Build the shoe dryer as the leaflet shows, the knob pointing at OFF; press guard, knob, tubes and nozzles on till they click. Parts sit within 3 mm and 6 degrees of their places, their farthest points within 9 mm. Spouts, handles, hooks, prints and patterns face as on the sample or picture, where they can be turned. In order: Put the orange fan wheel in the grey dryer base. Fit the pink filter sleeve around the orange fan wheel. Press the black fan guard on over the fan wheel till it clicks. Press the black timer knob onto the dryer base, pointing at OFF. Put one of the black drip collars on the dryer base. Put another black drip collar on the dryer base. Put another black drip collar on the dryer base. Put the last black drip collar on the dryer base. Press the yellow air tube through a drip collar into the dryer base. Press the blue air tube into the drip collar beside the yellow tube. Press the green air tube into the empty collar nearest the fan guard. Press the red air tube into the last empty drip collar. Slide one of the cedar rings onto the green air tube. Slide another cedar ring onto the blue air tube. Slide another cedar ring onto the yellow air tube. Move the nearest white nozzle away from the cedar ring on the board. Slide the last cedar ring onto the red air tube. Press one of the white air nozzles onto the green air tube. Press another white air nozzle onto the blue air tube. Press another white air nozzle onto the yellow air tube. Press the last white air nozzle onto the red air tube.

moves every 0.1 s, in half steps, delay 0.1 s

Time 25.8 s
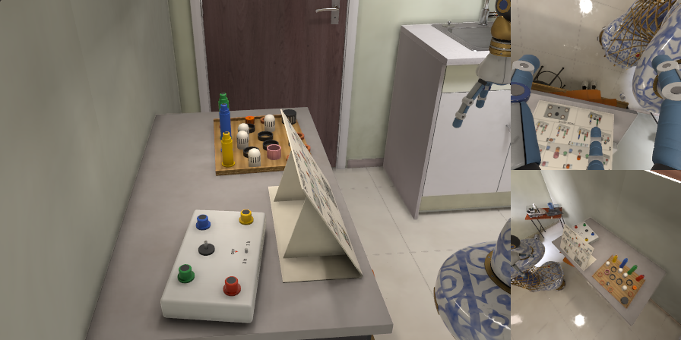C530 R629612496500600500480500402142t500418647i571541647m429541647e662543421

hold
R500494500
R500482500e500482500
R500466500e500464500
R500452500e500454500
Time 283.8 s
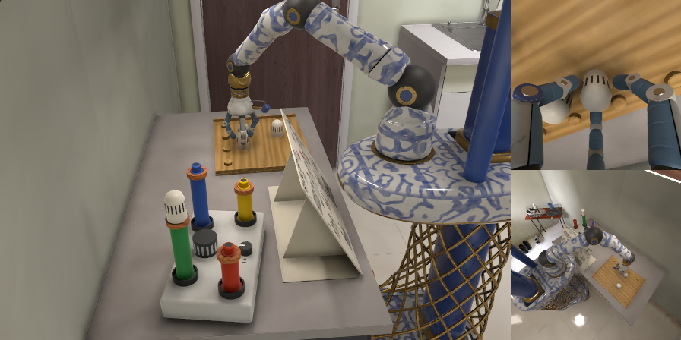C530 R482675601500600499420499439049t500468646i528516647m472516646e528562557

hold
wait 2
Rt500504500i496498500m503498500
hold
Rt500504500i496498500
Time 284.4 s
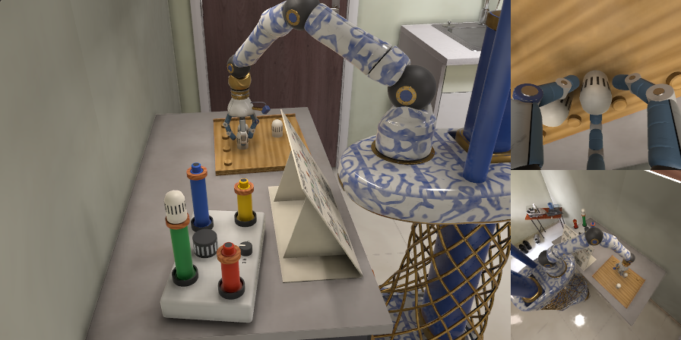C530 R482676601499600499420499439048t500468646i528516647m473516646e528563557

Rt500504500i496498500m503498500
Rt500504500i496498500m503498500
Rt500504500i496498500
Rt500499500i499500500m503498500
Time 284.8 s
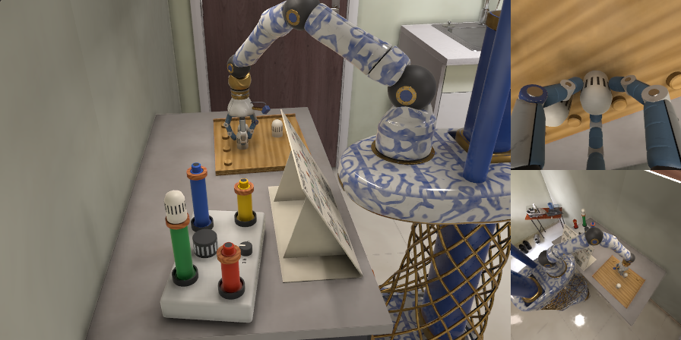C530 R482676602499600499420499439037t500474646i523513647m476514646e528563557

Rt500510496i486492494m513492495
Rt500522489i472484483m527485484
Rt500531483i463478472m536480474
R499490498i464479473
R500476496
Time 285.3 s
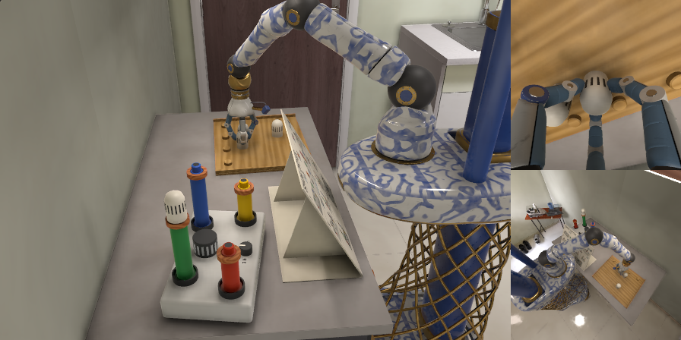C530 R482675601499600499420499439032t500476645i521512646m479512645e528563557

R498458484
R493442462
R490434437
R487436421
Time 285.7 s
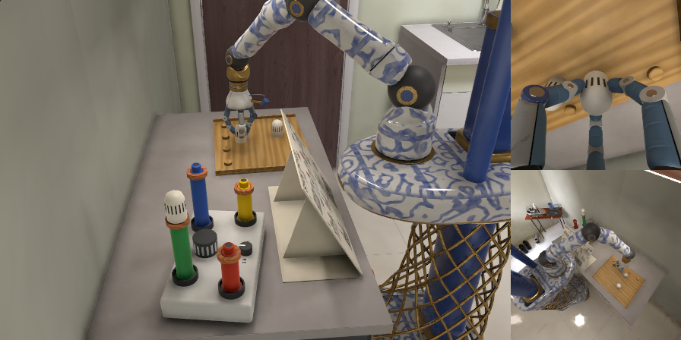C530 R481666596499600499420499439032t500476645i521513646m479512645e530557553

R485438409e512450433
R485444405
R484448403
R485450405
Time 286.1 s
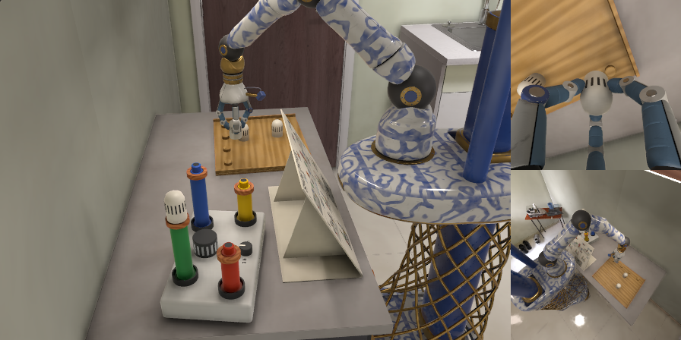C530 R478653576499600499420499439032t500476645i521513646m479512645e533545539

R484450401
R484454401
R484454401
R484456401
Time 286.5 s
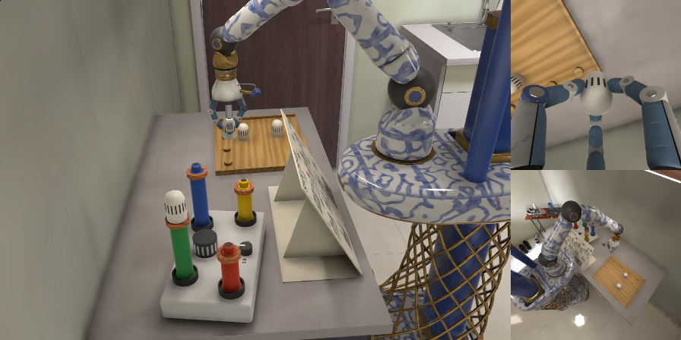C530 R475643555499600499420499439032t500476645i521513646m479512645e537538528

R484458401
R482458397
R484458396
R485458398
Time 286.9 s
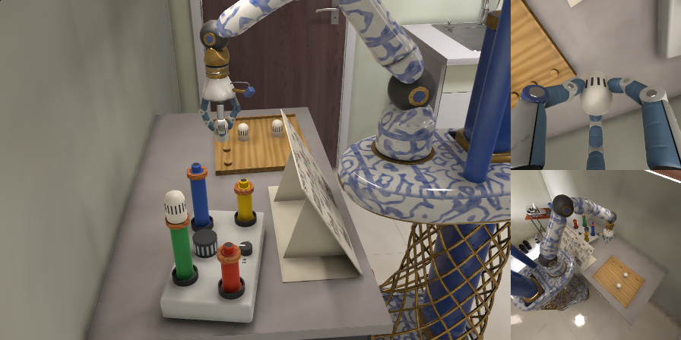C530 R471634534500600499420499439032t500476645i521513646m479512645e542534518

R483458399
R482460397i465478473
R482460397
R482460397500498500500e499506460
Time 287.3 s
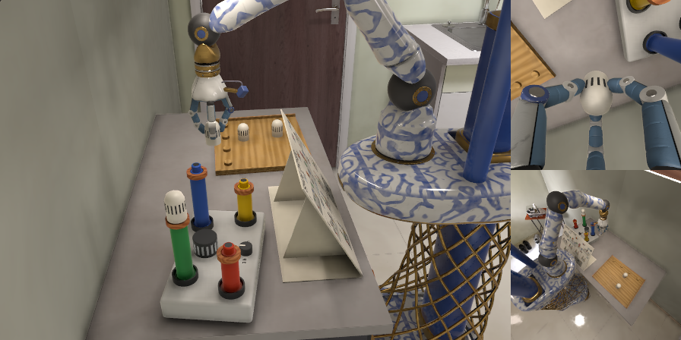C530 R468625512500600499421499439032t500476645i521512646m479512645e544533511

R482462397e496510458
R484466396e492514460
R484472401
R485476409
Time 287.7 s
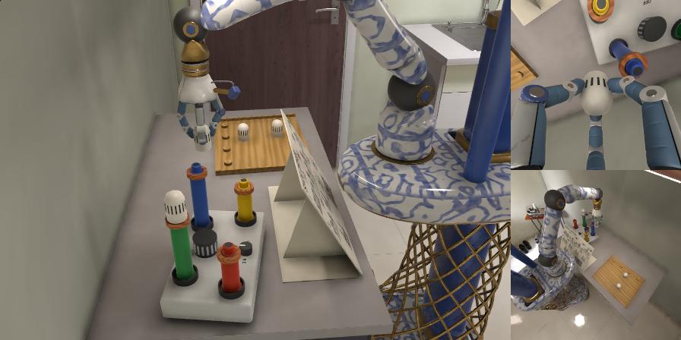C530 R465617490500600500421500439032t500476645i521512646m479512645e543535502

R488488427
R492502454
R497508476
hold
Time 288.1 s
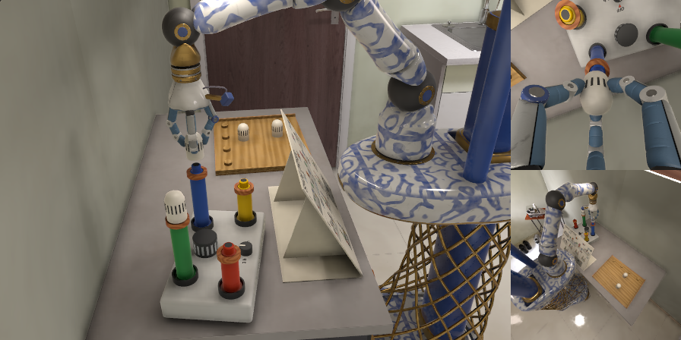C530 R463615476500600500421500439032t500476645i521512646m479512645e541539496

hold
hold
hold
R501510502498500501500
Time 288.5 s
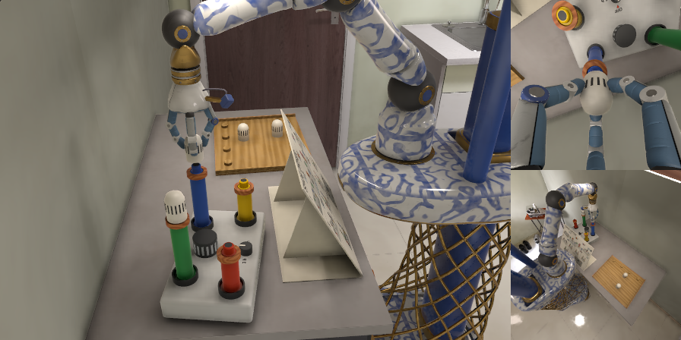C530 R463616476500600499421500439032t500476645i521512646m479512645e540539496

R502522504
R500524504498502501500
R499522503
R500524500
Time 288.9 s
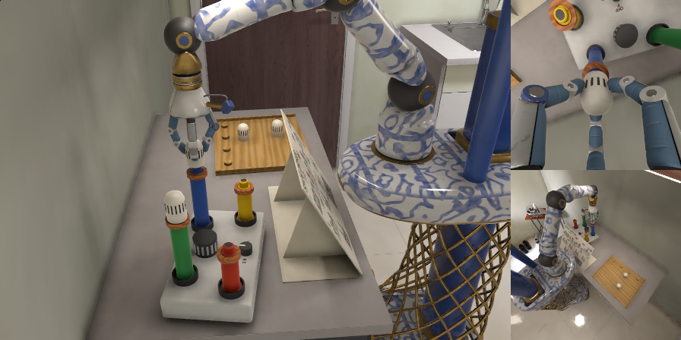C530 R463620476500600498421499439032t500476645i521512646m479512645e540539496

R502526499
R500526500
R500526500
R500528500
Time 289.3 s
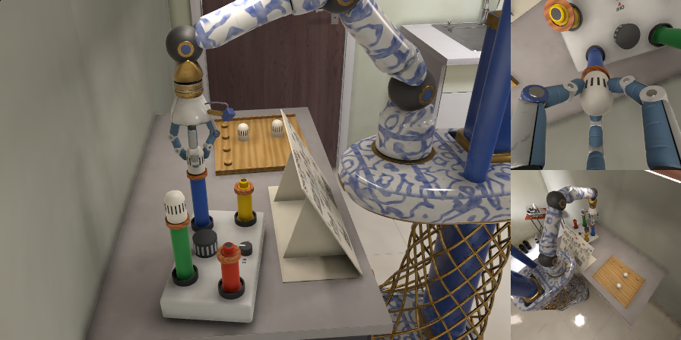C530 R463624476499600498421498439032t500477645i521512646m479512645e539540496

R500528500
R498530501
Ri464479474
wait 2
R500518500
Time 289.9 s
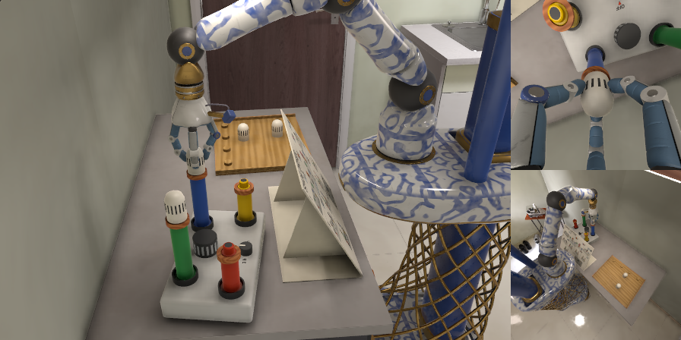C530 R463625476499600498421498439032t500477644i521513645m479513645e539540496

R500508500
R498500501
R500494500
R500494500
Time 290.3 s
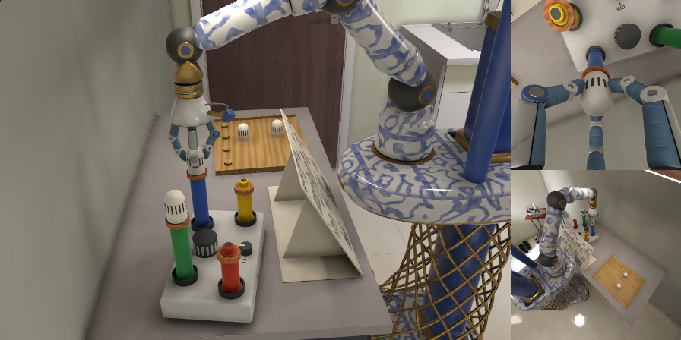C530 R463624476500600498421499439032t500477645i521513645m479513645e539540496

R500494500
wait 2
Rt500515494i480488490m519489491
Rt500501500i499500500m501500500
Rt500499500i501500500m499500500
Rt500499499i501501499m499501499
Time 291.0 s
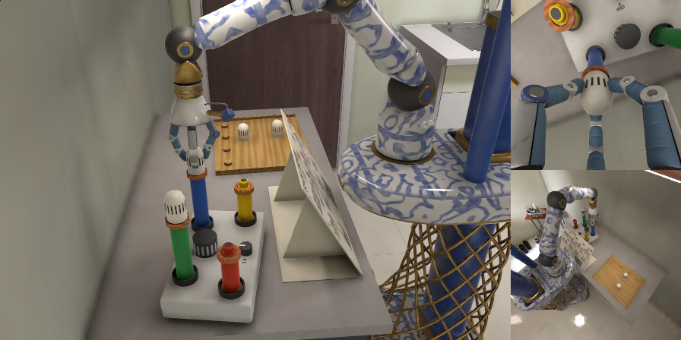C530 R463624476500600498421499439034t500476646i522513646m479513646e539540496

Rt500499499i501501499m499501499
Rt500498499i501501499m499501499
Rt500497500i502501500m497502500
Ri502501500m498501500
Rt500498501i503501501m498501501
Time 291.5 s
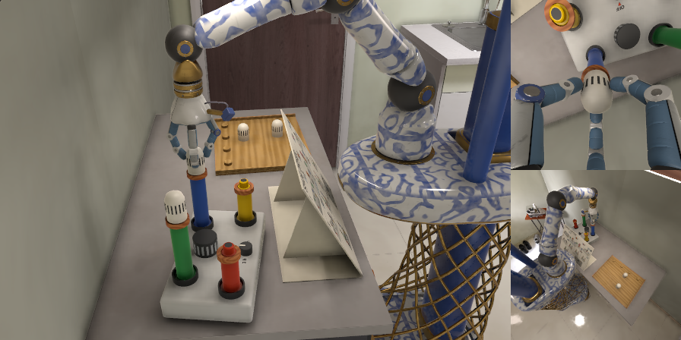C530 R463623476500600498421498439041t500472645i525515646m475515645e540540496

Rt500497501i503501501m498501501
R500492500t500497501m498501501
R500478500m498501501
R501462502t500498501
R500446504
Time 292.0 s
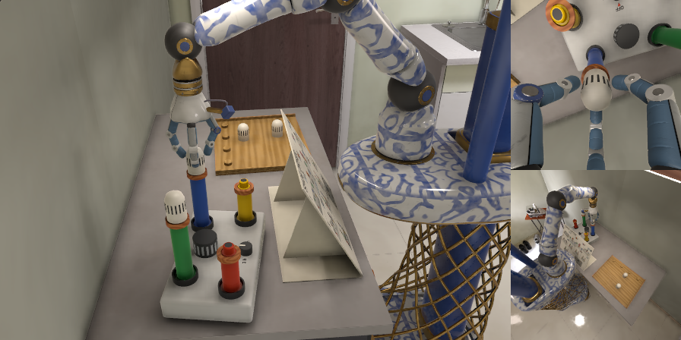C530 R463621476500600498421499439047t500469646i528516647m473516646e540539496

R503446518m499500500
R507460543
R511480569
R513498590
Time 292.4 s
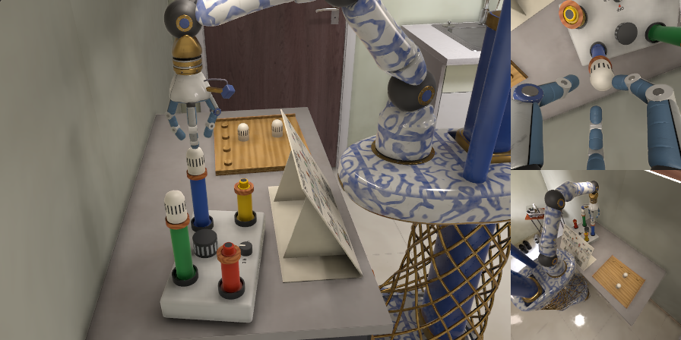C530 R463611480500600498421498439049t500467647i528516647m472516647e543536499

R515510600
R517516605
R516520604
R515524602
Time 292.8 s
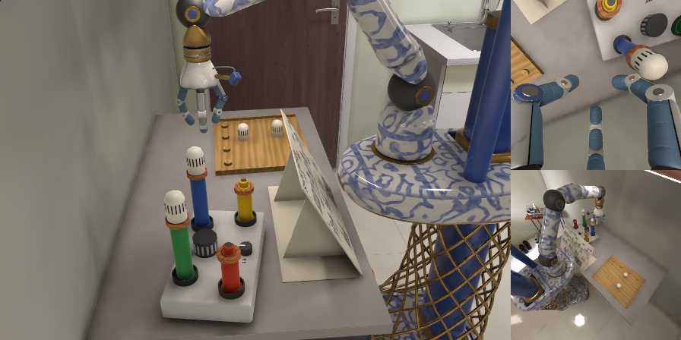C530 R466612501499600498421498439049t500467647i528516647m472516647e546532507

R515526602
R515526602
R515528600502500499500e493504525
R515532600
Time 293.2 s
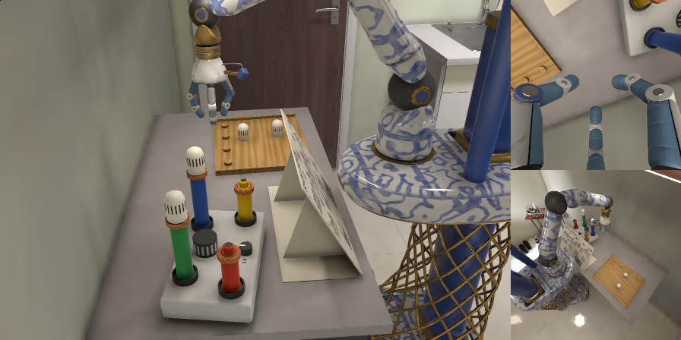C530 R469618523499600497421498439049t500467647i528516647m472516647e547531514

R515532600
R515530602
R515532600
R516534599502500499500
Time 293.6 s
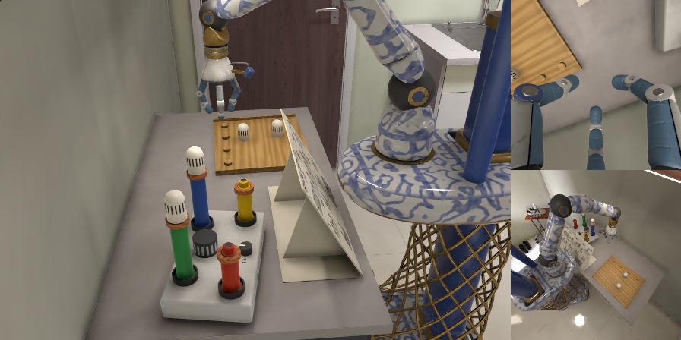C530 R472625544499600498421498439049t500467647i528516647m472516647e544533521

R516534597
R516534597
R514536598
R515536600
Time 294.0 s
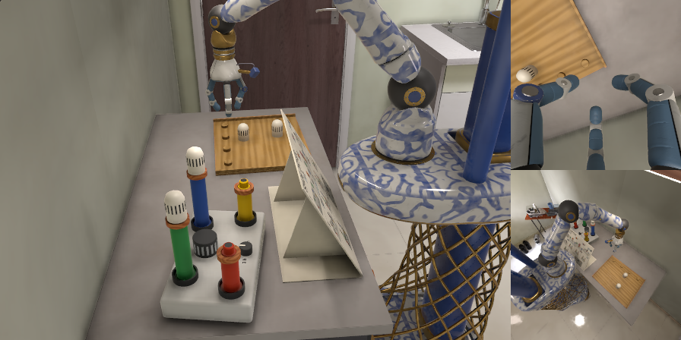C530 R475632565500600498421499439049t500467647i528516647m472516647e540536530

R514538598
R515538595
R515542595
R514544594
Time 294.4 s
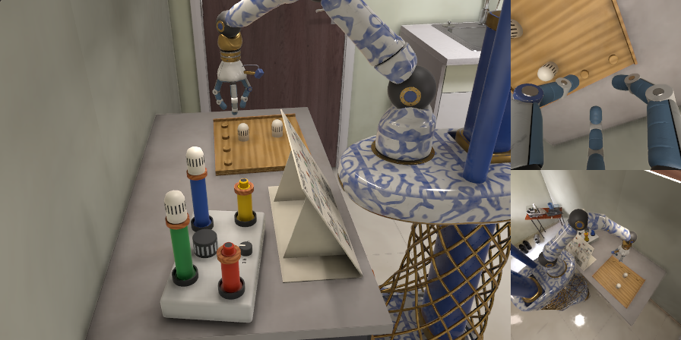C530 R478640586500600498421499439049t500467647i528516647m472516647e536543541

R513548592e480548551
R513552592
R512556582
R510558567
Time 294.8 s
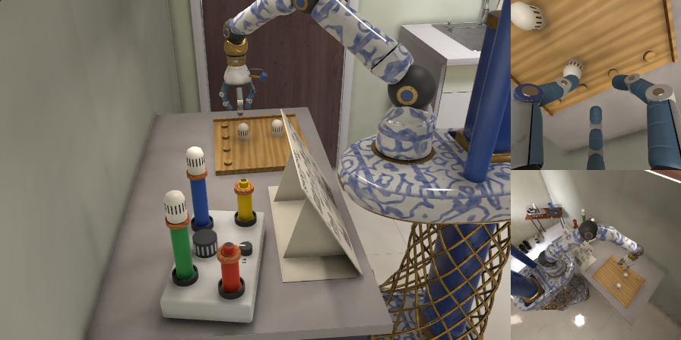C530 R481651606500600498421499439049t500467647i528516647m472516647e532554554

R507550545
R503540523
R501524508
hold
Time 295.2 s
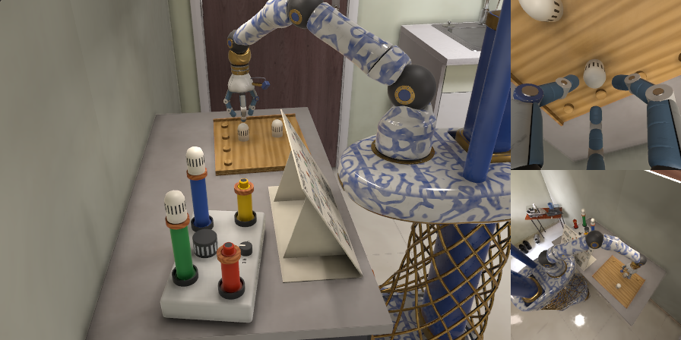C530 R482661616500600498421498439049t500467647i528516647m472516647e530564562

hold
hold
hold
R499516498502500499500
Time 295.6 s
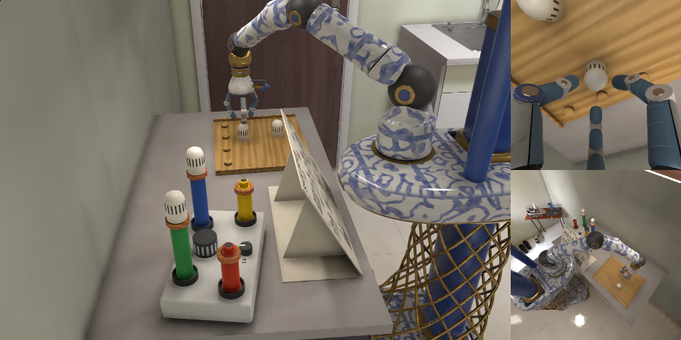C530 R482663617499600498421499439049t500467647i528516647m472516647e530564562

R499532498
R497548499
R500554500
R500544500
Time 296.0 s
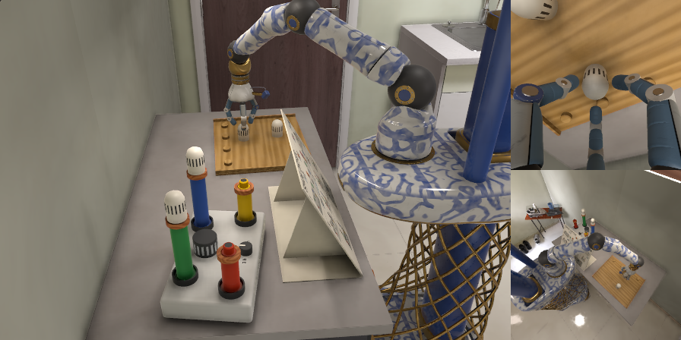C530 R482670616500600499421499439049t500467647i528516647m472516647e529567563

R500528500
R500514500
hold
hold
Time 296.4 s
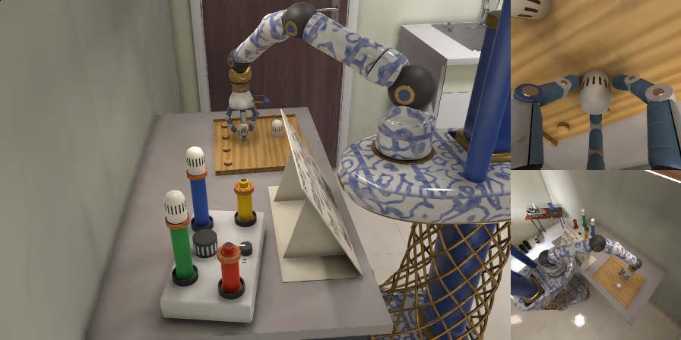C530 R482676617500600499421499439049t500467647i528516647m472516647e528571564

hold
Rt500506500i496498500m504498500
hold
Rt500506500i496498500m504498500
Rt500506500i496497500m504497500
Rt500506500i496497500m504497500
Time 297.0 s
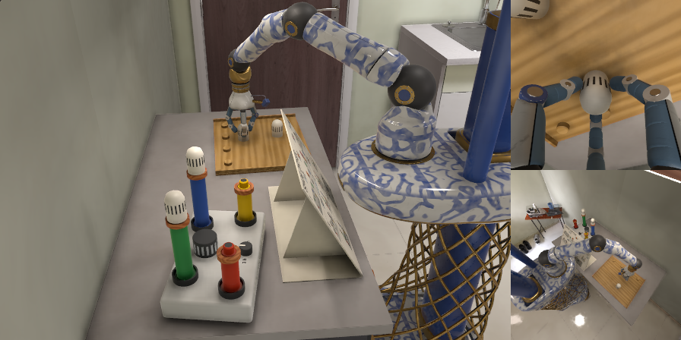C530 R482676617500600499421499439040t500473647i524514647m475515647e528571564

Rt500503500i496497500m504497500
Rt500507497i492495497m508496497
Rt500518491i477487487m522487488
Rt500529483i465480475m534480476
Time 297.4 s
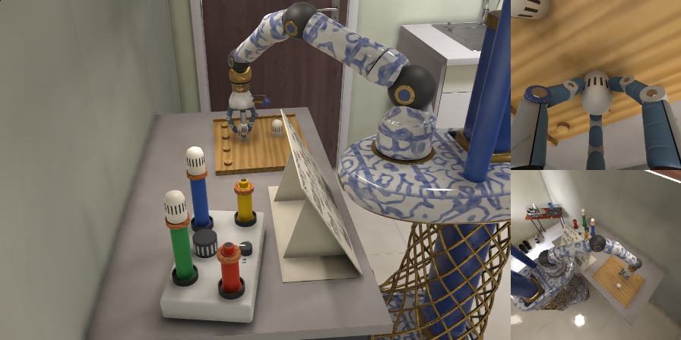C530 R482676617500600499421499439035t500476647i523513647m477513647e528571564

Rt500531482i463479472m536479473
R502492499
R502478499t500529483i464478473
R500458489
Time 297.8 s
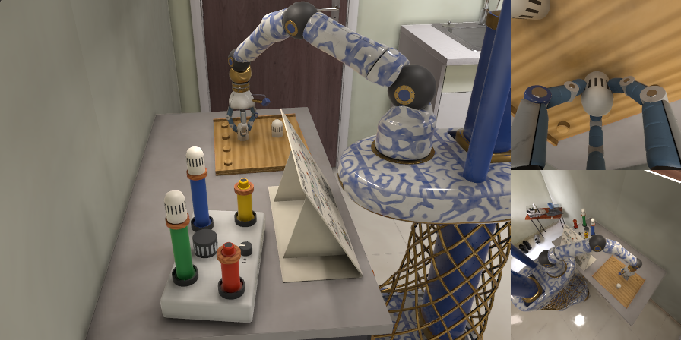C530 R482675616500600499421499439032t500478646i521513646m478513646e528571564

R500436474
R503428454
R503428432
R503436417
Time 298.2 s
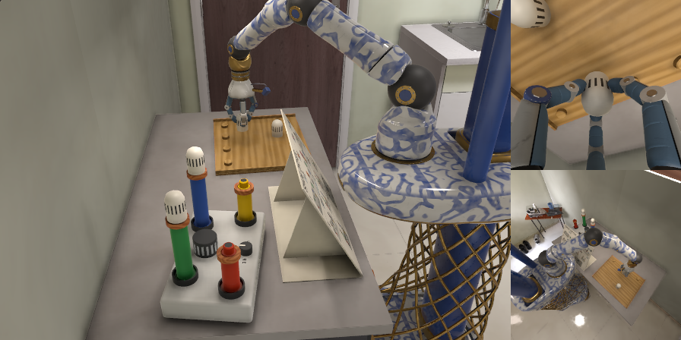C530 R482662609499600500421499439032t500478646i521513646m478513646e530561559

R503442406
R503450402499498498500e519440430
R505458401e522448431
R504462397e526452436
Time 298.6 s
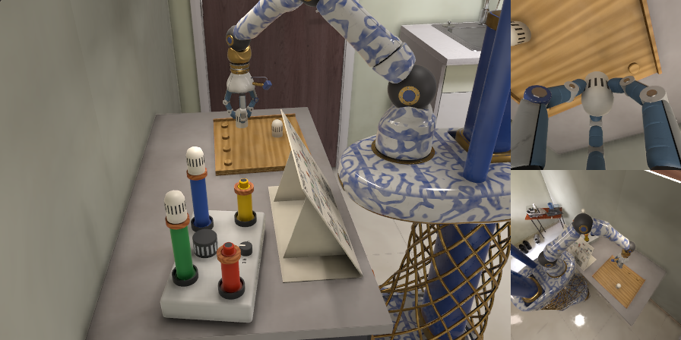C530 R483650590499600500421500439032t500478646i521513646m478513646e534546545

R505464396e529456439
R503468395500498500500
R504472393
R505472395
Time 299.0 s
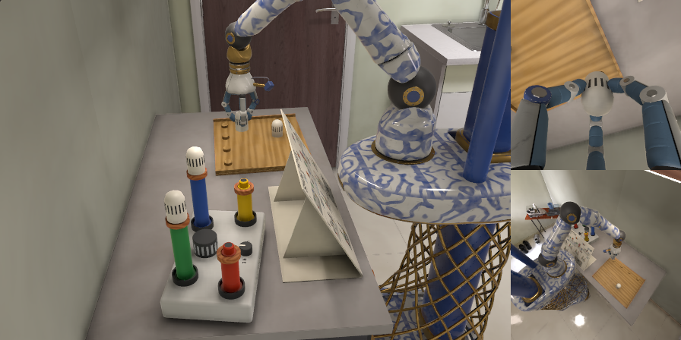C530 R484643568499600501422500438032t500478646i521513646m478513646e541536531

R505474395497500499500
R504476397497498499500
R503478395
R505478395m536480474
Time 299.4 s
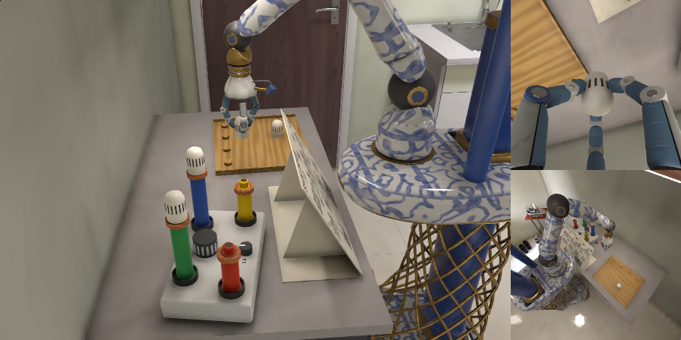C530 R485638545500600500422500437032t500478646i521513646m478513646e548530521

R505478395
R503478395
R504480393499498498500
R506482392
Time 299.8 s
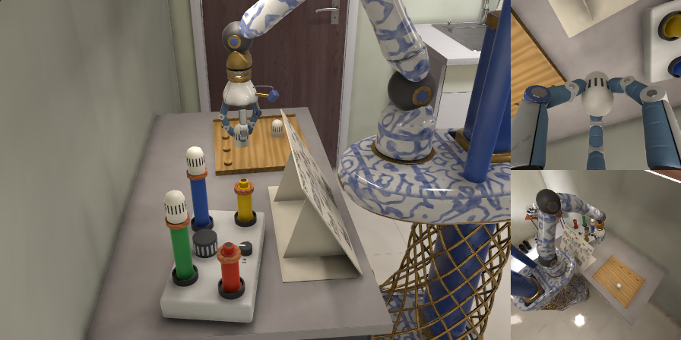C530 R486633523500600500422500437032t500478646i521513646m479513646e554527514

R504482393
R503482395
R505484395498498501500
R504488399
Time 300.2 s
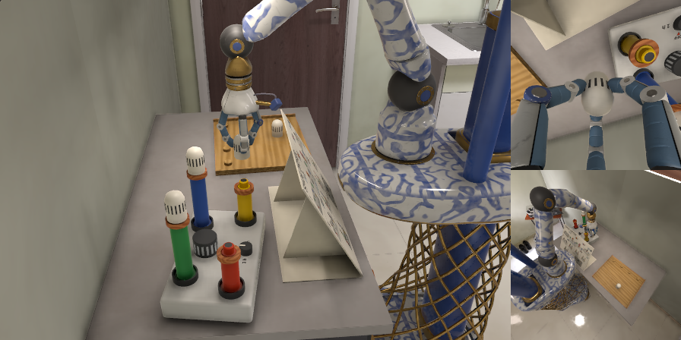C530 R488629500500600500423501437032t500478646i521513646m479513646e557526508

R504494408
R501502428
R501512454
R502512478e496506484
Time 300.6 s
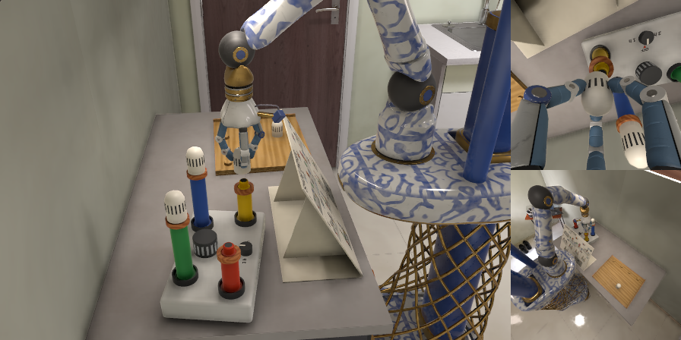C530 R489629482500600500423501436032t500478646i521513646m479513646e558527502

hold
hold
hold
Rt500528484i464477472m537481474
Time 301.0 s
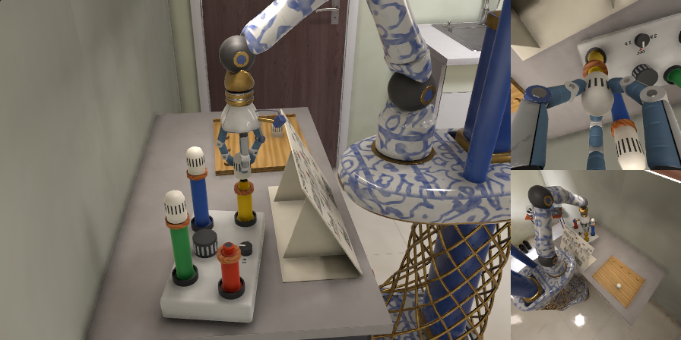C530 R489630480500600500423500436032t500478646i521513646m479513646e557527500

R500502500
R502510504498500501500
R504520505496502502500
R503522503
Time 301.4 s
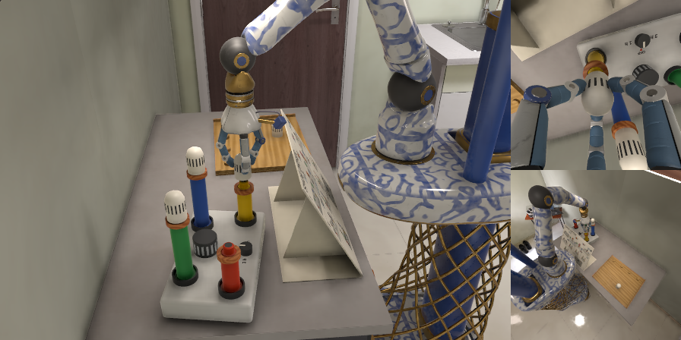C530 R489632481500600499423499436032t500478646i522512646m479514646e557527500

R501522502
R498522501
R500526500
R502526499i463479472m535479474
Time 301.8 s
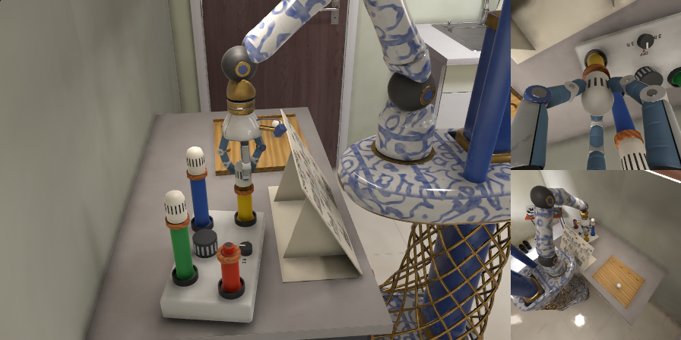C530 R489636481500600498422499437032t500478646i522512646m480514646e555528500

R500526500
R500526500
R500528500t500529483i463479473
R500530500
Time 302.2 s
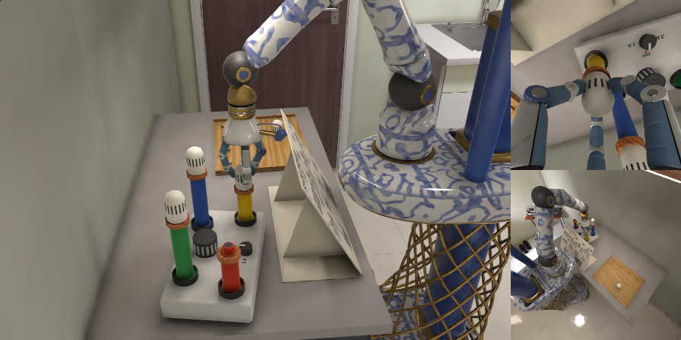C530 R489639481499600498422498437032t500478645i522513645m480514645e554529499

hold
hold
R500518500
R500508500
R500500500
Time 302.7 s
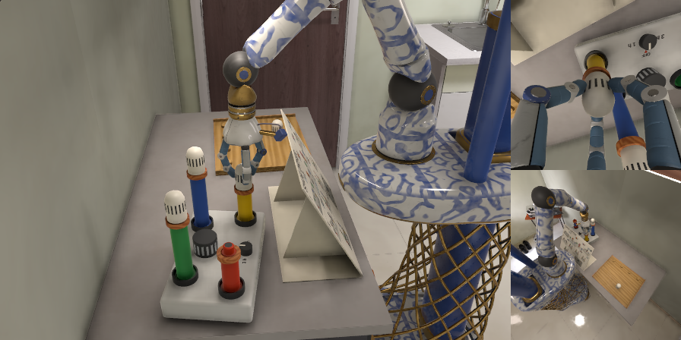C530 R489639481499600498422498437032t500479645i522513645m480514645e554529499

R500494500
R500494500
R500494500
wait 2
Rt500515493i479488490m519488490
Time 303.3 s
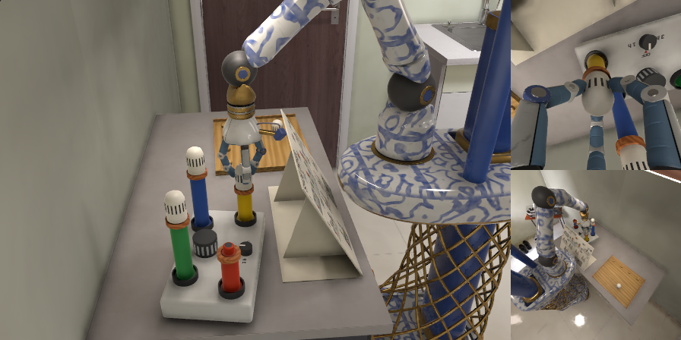C530 R489638481500600498422499437032t500478645i522513646m480514645e554529500

Rt500501500i499500500m501500500
Rt500499500i501500500m499500500
Rt500499500i501501500m499501500
Rt500499499i501501499m499501499
Rt500498499i501501499m499501499
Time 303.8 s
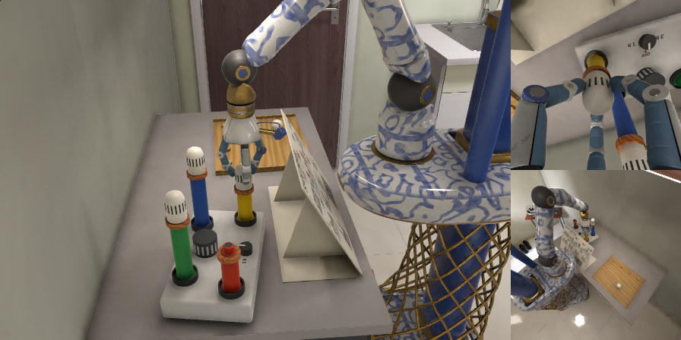C530 R489638481500600498422499437037t500476646i525514647m477515646e554529500

Rt500493500i504502500m495502500
R502500499t500493501i504502500
Ri502501500m496501501
Rt500497501
